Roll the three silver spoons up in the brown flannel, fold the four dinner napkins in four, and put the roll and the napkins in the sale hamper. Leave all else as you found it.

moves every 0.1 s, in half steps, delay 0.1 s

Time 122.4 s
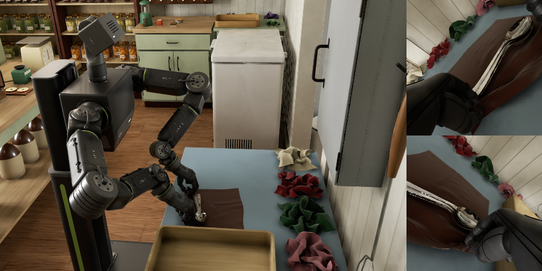C528 R479722518500600500599500487000t515542601i520546604m507547604r492536547l482535543e427649456 L480727562500600499401500513001t514463600i519449603m505449603r492467552l483467547e493640616

Lt499506503r500500498
L498506502t499504502i501498502r500499499l500499499
Lt499504502l500499500
L498506502m500498501
L498506502t499506501i500496501m500497501r500500502l500500501
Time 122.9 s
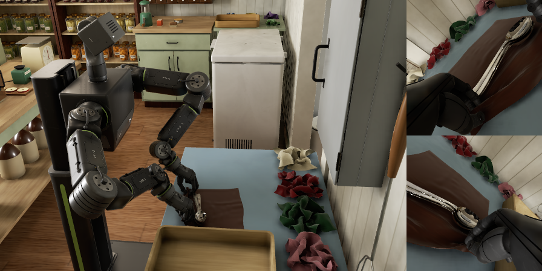C528 R479722518500600500599500487000t515542601i520546604m507547604r492536547l482535543e427649456 L480727562500600499401500513007t513469603i519450604m505448604r492466550l482466545e493640616

Lt499508501i501494501m500496501r500502503l500501504
L498506502t499509501i501493501m500495501r500500505l500501504
L498504502t500509502i501493502
Lt500509502i501493502m500495502
Lt500502501i500497501m500499501l500500501
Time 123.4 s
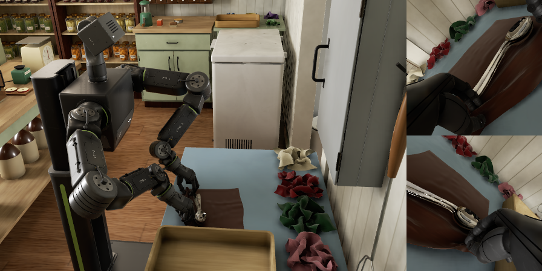C528 R479722518500600500599500487000t515542601i520546604m507547604r492536547l482535543e427649456 L480727562500600499401500513015t513473603i520447604m505445604r492466554l482467549e493640616

L500506502t501495499i500501500m500502500r499500500
Lt501489498i499504499m500505499r499500497l500500498
Lt501488497l501500498
Lt501485495i499507498m500507497
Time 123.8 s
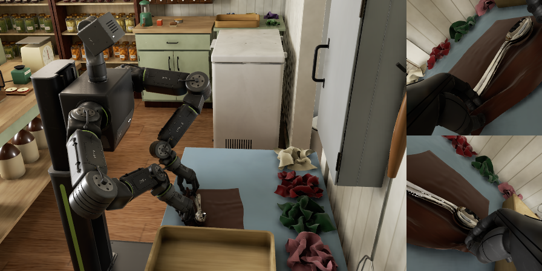C528 R479722518500600500599500487000t515542601i520546604m507547604r492536547l482535543e427649456 L481727562500600499401500513009t513469603i519448604m505447604r491466553l482467548e493640616

L498504502t501486494i499508498m500508497r500500498l501499498
Lt502485492i499509497m500509496r500500498
L498504502t502486493i499509497r500500498l500500498
Lt502484492i499511496m499508497r500500498l500500498
L500504502t502483492r500499498
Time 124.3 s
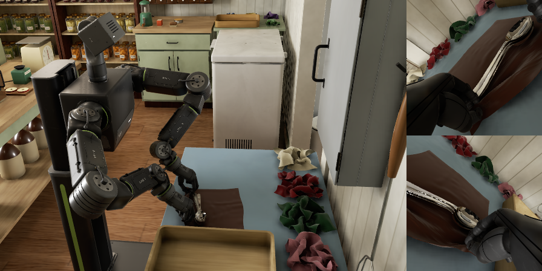C528 R479722518500600500599500487000t515542601i520546604m507547604r492536547l482535543e427649456 L481727562500600499401500513000t514462601i519451604m506453602r491466551l482467546e493640616

L500506502t502483491i499512496r500499498l500499498
Lt502482491i498512496m500509496r500499498
L500506502
L500504502r500499499l500499499
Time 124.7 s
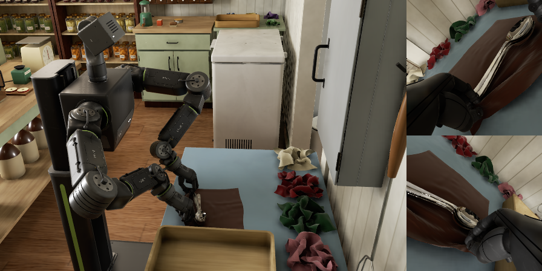C528 R479722518500600500599500487000t515542601i520546604m507547604r492536547l482535543e427649456 L481727562500600499401500513000t515462601i520452604m505454603r492465548l482466544e493640616

Lt501481490i498512495m499508496r500499499
L500506502i498513495
hold
hold
Lt501480490m499508496
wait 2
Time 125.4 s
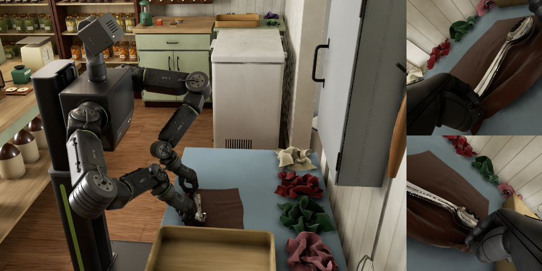C528 R479722518500600500599500487000t515542601i520546604m507547604r492536547l482535543e427649456 L481727562500600499401500513000t515463602i520452604m505455603r492464547l482465543e493640616

hold
Lm500508496
L500504502
R502496502 L500502502500500502500
R504494501500498502500 L502498502503498504500t501479489
R508490501501496504500 L502492502503496506500i497513495
R510488501501496506500 L504488501503496508500m500508496
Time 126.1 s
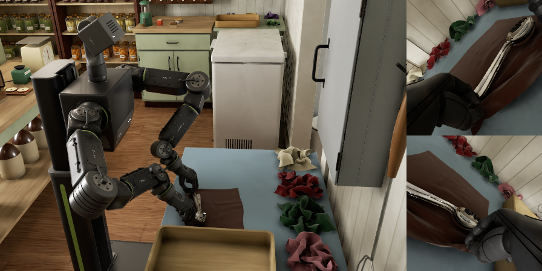C528 R480722518499600500599501488000t515542601i520546604m507547604r492536547l482535543e427649456 L481727562499600500401499513000t515462602i520452604m504456603r492464547l482465543e493640616

R512486500501496508500 L506484501501496510500
R514486500501496510500 L508482503502496512500i498515494
R516488502502494514500 L510484503502494514500
R518488502502494516500 L512486502502494518500
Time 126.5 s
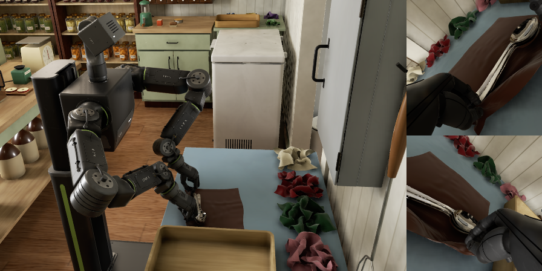C528 R481720517495600501599505490000t515543601i520546604m507547604r492536547l482535543e428647456 L482724562494600501401494510000t515462602i520452605m504456603r492464547l482465543e494638618

R520488501501494520500 L516488502503494520500m500508496
R524488501501494522500 L518488502501494524500t501480489
R526490501501494526500 L523490503501494526500m500508496
R529490502502496528500 L525492503500496528500e502484528
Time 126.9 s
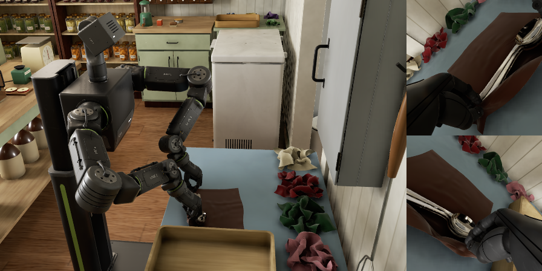C528 R484719517484599501599516493000t515543601i520546604m507547604r492536547l482535543e431645457 L484723562483599502402483507000t516461602i521452605m505457603r492464547l482465543e494636622

R529492502502496530500 L525494503500496528500t501479489
R529494502502496530500 L525496503500496528500
R528496500502496530500 L525496503500496530500
R531500502502498528500e550488526 L527498503500498530500i496515494m499509495
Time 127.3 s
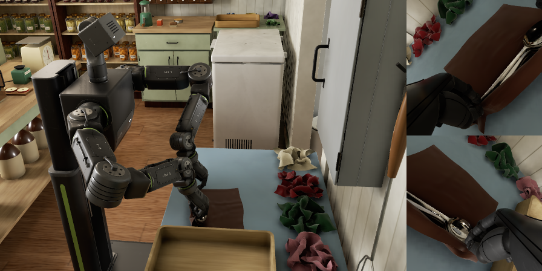C528 R488718517469595501595531496000t515543601i520546604m507547604r492536547l482535543e437643459 L488722563469595502405469504000t516461602i521452605m505457603r492464547l482465543e495634626

R533502502500498530500e554488529 L526502501500498530500
R534506502500498530500 L529504502500498530500
R534508502500498532500 L529506502500498532500i495516493
R534508502500498530500 L529506502500498532500t501480489
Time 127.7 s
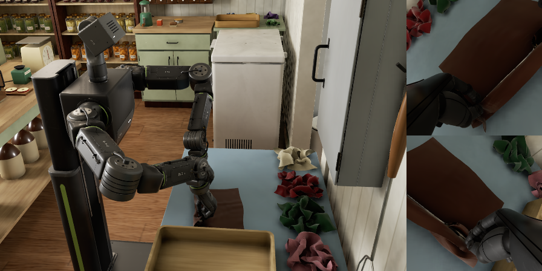C528 R493718517454589501589546497000t515543600i520546604m507547605r492536547l482535543e444641463 L492722563454589502411454503000t516459602i522451606m504461601r492464547l482465543e495636629

R533508502502498528500m498487493 L529506502502500528500
R529508502501500526500 L525508503501500526500i495517493
R525506503501500522500t501517490i497488495 L520506501501500520500
R519504504500500516500 L514506502500498518500
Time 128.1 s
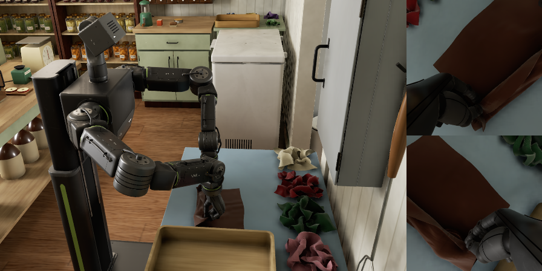C528 R498720517441581502581559498000t516543601i520546604m508547605r492536547l482535543e452642468 L496723563440580502420440502000t515458602i520450606m504461601r492464547l482465543e495639631

L508502501
R504500503 L502500502499500506500
R500500502500500502500
hold
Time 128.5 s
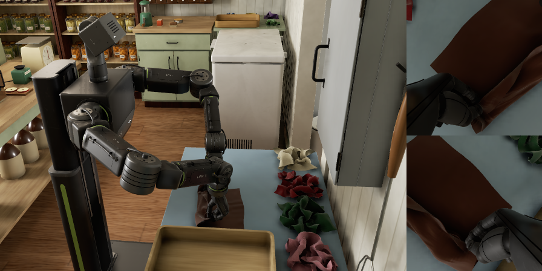C528 R500720517436577502577564498000t515543601i519547605m507547605r492536547l482535543e455643471 L497724563435576502424435502000t515458602i519450606m503461601r492464547l482465543e495642631

hold
hold
R504500501 L504500501
R510500501 L508500503
R514500502 L512500502
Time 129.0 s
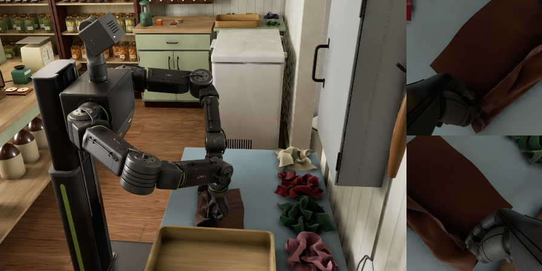C528 R500720517436577502577564498000t515543601i519547605m507547605r492536547l482535543e455643472 L497724563435576502424435502000t515458602i519450606m503461601r492464547l482465543e495642631

R516500502 L514498502t501481489
R512502502 L512498502t500488493i498514494m501502499r500500501l500500501
R510502503 L508498501t499501500i500507498m501496502r500501503l500501502
R508504503 L506496501t498513503i500499499m501488504r500502507l501502506
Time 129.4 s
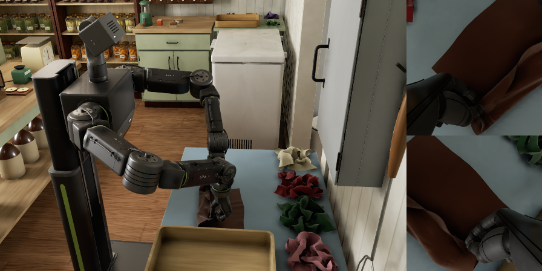C528 R502720517436577502577564498000t515543601i519547605m507547605r492536547l482535543e457644473 L499724563435576502424435502000t515458602i520450606m504461601r492464547l482465543e495643631

R506504501 L504496501t497513503i499501499m501489504l500501504
R506504501 L504496501t495520503i499495499m502482504
L504496501t498508501i500499500m501494502r500500502l500500501
R502502502 L504494501t499507500i500494500m500494500r500500502l500500501
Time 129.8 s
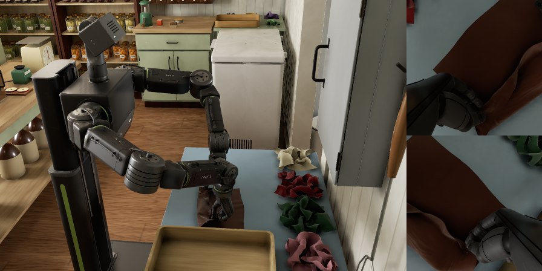C528 R504721517436577502577564498000t515543601i519547605m507547605r492536547l482535543e458644474 L500723563435576502424435502009t513471604i520450605m505449605r492466554l481466548e495643630

L504494501t500501500i500498500m499500500l501501502
L508494503500500498500t500505500i500494500m500496500
R500500502 L514494502499500496500t500501500i500498500m500499500
L521494503501498492500t500504500i500495500m500496500
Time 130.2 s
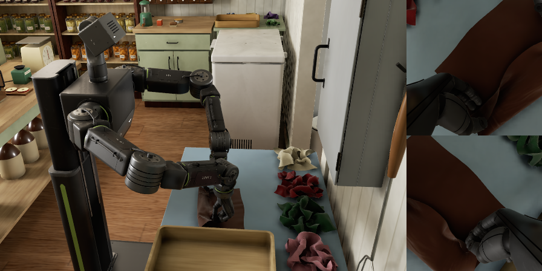C528 R504722517436577502577564498000t515543601i519547605m507547605r492536547l482535543e458644474 L501723563436576502424435502020t512477605i520445605m505444606r492466556l482467549e495643630

L527494503500498488500t500501500i500498500m500498500
L529494502500498482500t500504500i500496500m500496500e501482492
L529492502499500480500t500502500i500499500m500499500e501484494
L524492501499500478500t500504500i500497500m500497500e501482494
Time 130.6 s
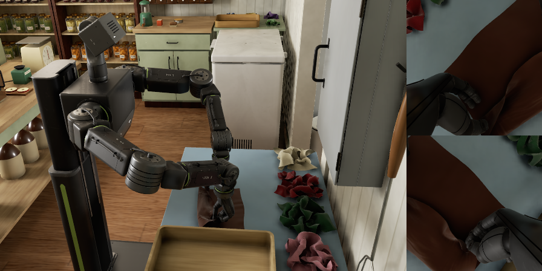C528 R504722517436577502577564498000t515543601i519547605m507547605r492536547l482535543e458644474 L505722563440580502420440502027t512480605i520441605m505441606r492466556l482467550e495641630

Re504498503 L518490502499500478500t501502500e498482502
L510486501499500476500t501503500i500497500m500497500e500478502
L502482500499500476500
L498478500499500474500t500503500i500497500m500497500e501480504
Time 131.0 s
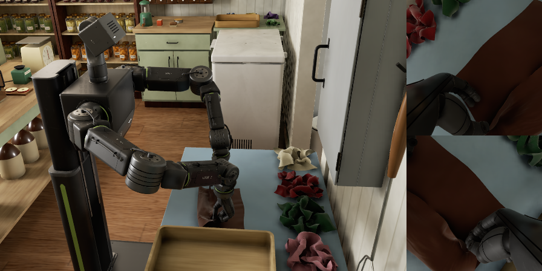C528 R504722517436577502577564498000t515543601i519547605m507547605r492536547l482535543e458644474 L509721563449586501414449502033t513483605i520438605m505438606r492466556l482467550e495638630

L496472499498500472500i500498500m500498500e501490508
L496468499498500470500t500503500i500497500m500497500
L496468499498500472500
L496472499499500476500t500503500i500498500m500498500
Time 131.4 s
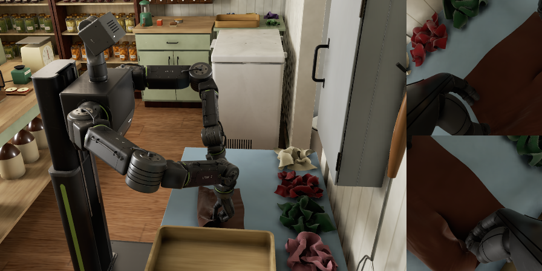C528 R504722517436577502577564498000t515543601i519547605m507547605r492536547l482535543e458644474 L510718562462592501408462502039t513486605i520435605m505435606r492466556l482467550e495635631

L496476497499500480500
L496484499i500499500
hold
hold
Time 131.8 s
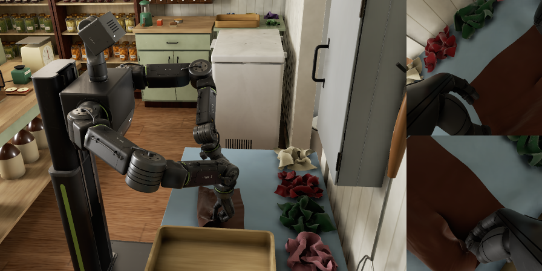C528 R504722517436577502577564498000t515543601i519547605m507547605r492536547l482535543e458644474 L509714562473596500404473502043t513489605i520433605m505433606r492466556l482467550e495632631

hold
hold
Rt501515492i499489495m497488494 L496498501500500498500
Rt499504498i500494498m497494497r500499501l500500502 L494498501499500496500
Rt498490503i500502500m498501500r500499504l501497504 L494496501497500494500
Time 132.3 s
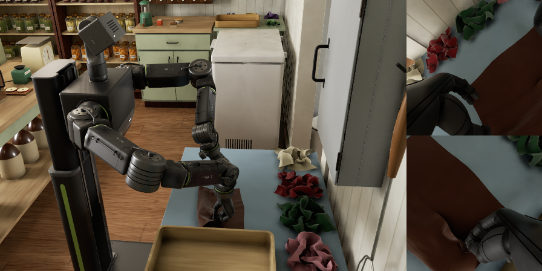C528 R504722517436577502577564498000t515543601i520546605m506547605r492536547l482535543e458644474 L509713562474597500403474502044t513489605i520433605m505433606r492466556l482467550e495632631

R500496502t498486504i500503501m500503501r500498505l500498504 L492496501497500492500
Rt498480504i500507500m501508500 L492496501497502492500
Rt499488502i500503500m500504500 L490496501495502491500
R500496502t500491501i500507500m500507500r500500502l500500501 L490496501495502491500
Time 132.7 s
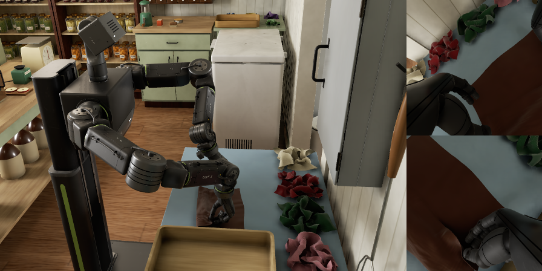C528 R505722517436577502577564498011t512527604i520551605m506552605r492534552l482533547e458644475 L509713561478598499403478503044t513489605i520433605m505433606r492466556l482467550e495632631

R502496502t500499500i500502500m500502500l500500501 L490496501495500491500
R504494501500500498500t500496500i500506500m500505500 L488496500497500490500
R508492501499500496500t500499500i500502500m500501500r500500502l501500501 L488498500497500490500
R510490501501500492500t500496500i500505500m500504500l501500502 L488498500497502490500
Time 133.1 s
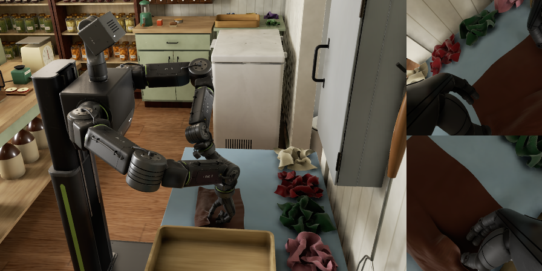C528 R505721517436577502577564498021t512523605i520556605m505556605r492534553l482533548e459644475 L508713561483598497402483504044t513489605i520433605m505433606r492466556l482467550e495631632

R514488502500500488500t500498500i500502500m500502500 L488498498497502490500
R516488502502500484500t500496500i500504500m500504500 L488498498495502491500
R516486502502500482500t500498500i500502500m500502500 L486498498495502491500
R514486502503500479500t500496500i500504500m500504500 L486498500494502489500
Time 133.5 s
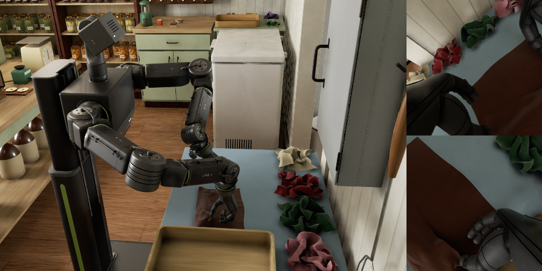C528 R508720517441581502581559498028t512519605i520560605m505560605r492534555l482533550e458643474 L506713561488599495401488505044t513489605i520433605m505433606r492466556l482467550e495632632

R510484503503500479500t500498500i500502500m500502500 L486498500497500490500
R504484503503500477500t500497500i500503500m500503500 L486498500497500490500
R499482504503500477500 L488500500497500492500e499498492
R493482505503500475500t500497500i500502500m500502500e475490477 L488500500497502492500
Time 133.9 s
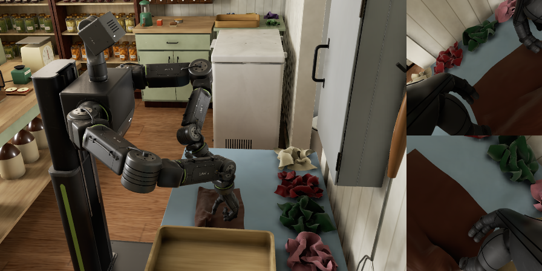C528 R510718518450587504587550499034t512516605i520563605m505563605r492534555l482533550e456642472 L504712560493600493400493506044t513489605i520433605m505433606r492466556l482467550e495632631

R489480506503502475500m500502500e471494476 L488500500497502492500
R485478506503502473500i500501500e466488472 L488500500497502492500
R483478506504502471500t501498500i500502500m500502500 L488500500497502492500
R480478505504502471500 L488502502497500492500
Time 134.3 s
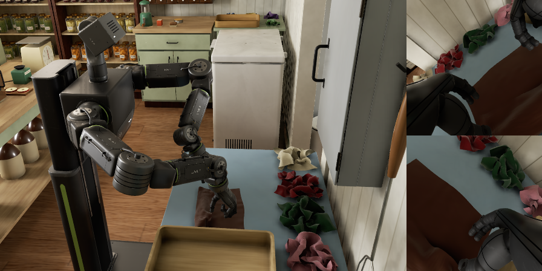C528 R509715518462593505593538499038t512514605i520564605m505565605r492534555l482533550e451641468 L503713560497600492400497507044t513489605i520433605m505433606r492466556l482467550e495632630

R478480505504502469500t500498500i500502500 L490500499497500492500
R477480507504502469500m500501500 L488502500497500492500
R477484507504500469500t500498500i500502500m500502500 L488502500497500492500
R477486507506500469500i500501500 L486504500497502492500
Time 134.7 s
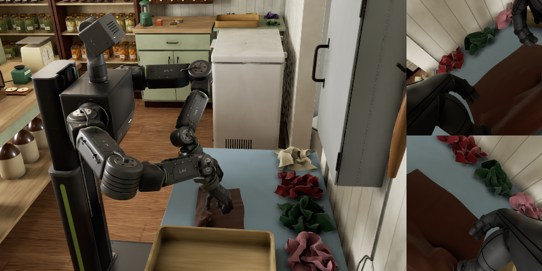C528 R506713519478597507597522499041t512512605i520567605m505566605r492534555l482533550e445641463 L502713559501600490400501507044t513489605i520433605m505433606r492466556l482467550e495633629

R474490505506500471500m500501500 L486504500497502492500
R474494505504500469500 L486506500499502490500
R472500506504500469500 L484506500499502490500
R469504506504500467500 L482510500498500488500
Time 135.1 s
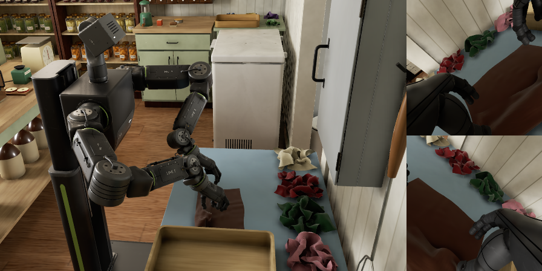C528 R504711519494599510600506499044t513511605i520567605m506568605r492534555l482533550e438642460 L500714559505599489400506508044t513489605i520433605m505433606r492466556l482467550e495634628

R467508506506498467500 L482512498498500488500t500499500i500501500
R464510505506498465500 L480516499498500488500m500501500e498504468
R462514505506498465500 L477516497498502488500e494492454
R462516505506498465500 L478516499498502486500e491482443
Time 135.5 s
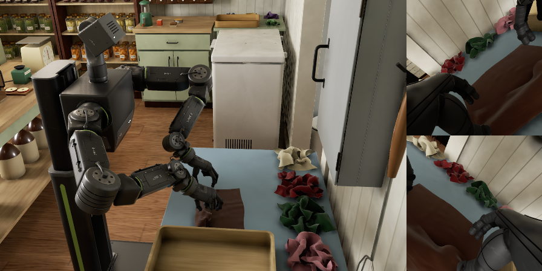C528 R499713520511599512599489500044t513511605i520567605m506568605r492534555l482533550e430646457 L497716559511599488401512508042t513488605i520433605m505433606r492466556l482467550e495636626

R462516505506498467500 L480518499498502486500t500499500e487474435
R464516505506498469500 L482516498498502488500e486472435
R468514504505496473500 L484514500500502488500m500501500e484472436
R472512506503496477500 L486512500i500501500e482476442
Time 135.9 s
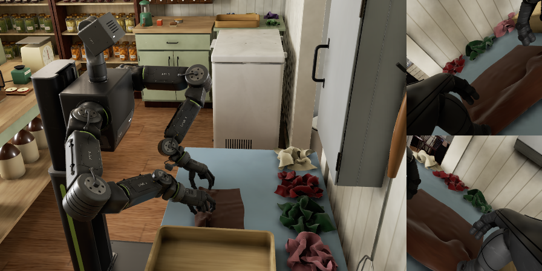C528 R495715520528595515596472500044t513511605i520567605m506568605r492534555l482533550e423650455 L495719558518598487402519509041t513488605i520433605m505434606r492466556l482467550e493633617

R478510505502498482500 L490510501501500492500e486484455
Le490490471
R492504501501500494500
R496500503
